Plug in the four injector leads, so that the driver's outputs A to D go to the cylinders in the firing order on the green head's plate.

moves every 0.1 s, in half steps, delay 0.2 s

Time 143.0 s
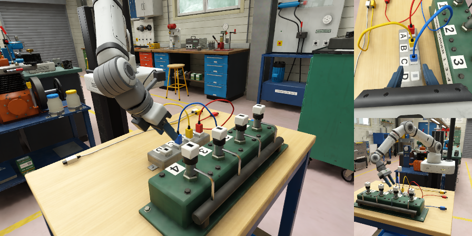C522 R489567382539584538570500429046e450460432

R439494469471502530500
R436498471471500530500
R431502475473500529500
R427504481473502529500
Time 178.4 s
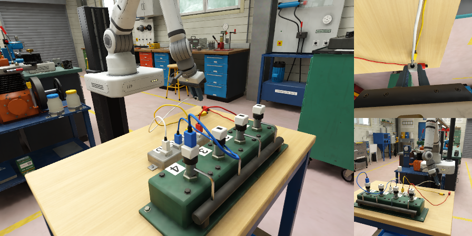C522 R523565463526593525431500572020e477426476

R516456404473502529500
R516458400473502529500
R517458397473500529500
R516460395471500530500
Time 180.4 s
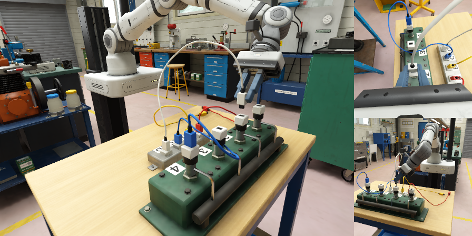C522 R540542374453574453430501572020e501468459

hold
R499500503501500502500
hold
hold
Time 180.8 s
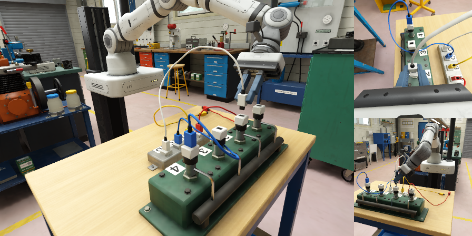C522 R540542374452574453430500571020e501468459

R500500500
hold
hold
hold
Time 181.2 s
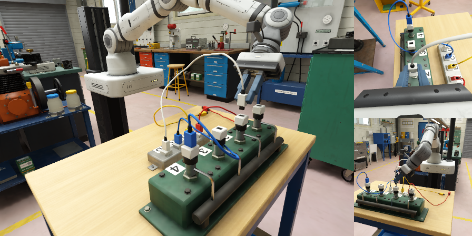C522 R540543374452574453430500571020e501468458

hold
R499506498
R501514497
R501520497
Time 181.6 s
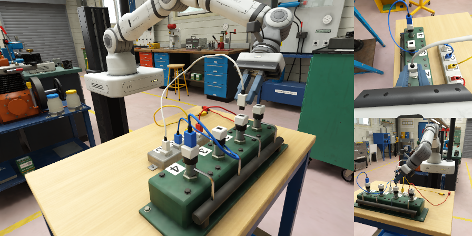C522 R540543374452574453430500571020e501469458

R500518500
R500518500
R500518500
R500514500
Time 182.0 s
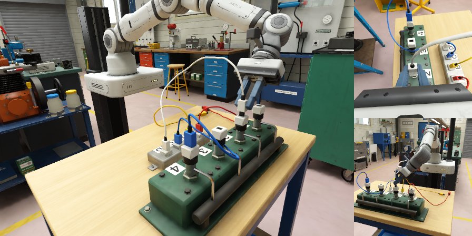C522 R540547374452574453430500571020e501471458

hold
hold
hold
hold
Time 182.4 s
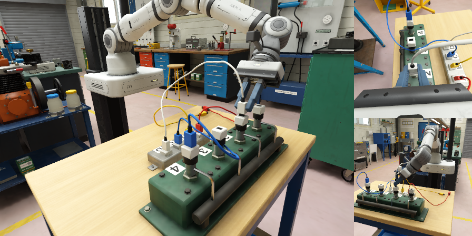C522 R540548374452574453430500571020e502472458

R500514500
R500520500
R500524500
R500526500
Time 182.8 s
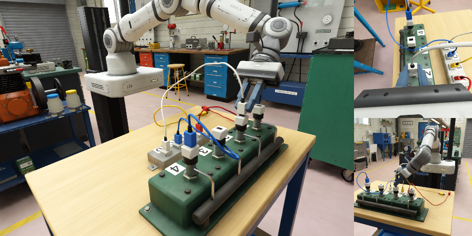C522 R540548374452574452430500571020e502472458

R500526500
hold
hold
hold
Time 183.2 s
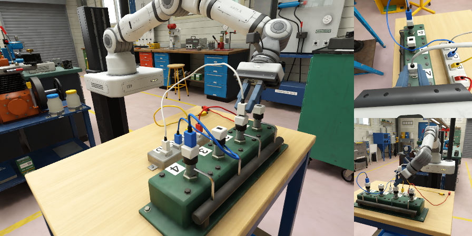C522 R541549374451573452430501571020e502473458

R500518500
R500516500
R500508500
R500498500
hold
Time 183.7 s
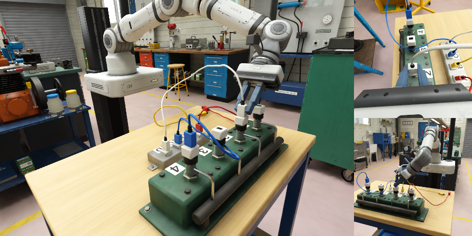C522 R541549374452573452430500571020e502473458

R500496500
hold
hold
R500496500500500500518
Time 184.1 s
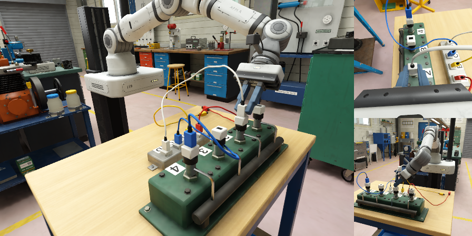C522 R540549374452574453430500571020e502472458

hold
hold
hold
hold
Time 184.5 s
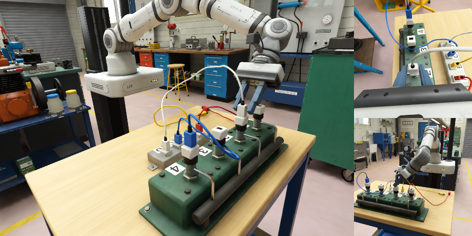C522 R540549374452574453430500572037e502472457

hold
R500490506500500500508
R505470517
R507458536504500494500
R504460557511502485500
